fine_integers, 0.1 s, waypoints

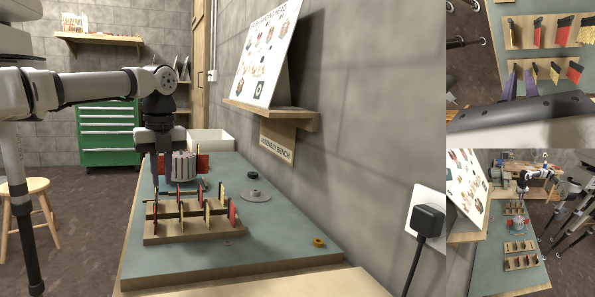R 594 -154 153, 1 0 -100, 97 25 1, 17. Base. Camera 632 -762 377, 17 96 -24, 99 -16 3
59384,-15414,15261,19206,24713,118,1709,0,0,0

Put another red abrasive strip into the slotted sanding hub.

57843,-18966,12350,21349,22927,106,1709,50,-8,2
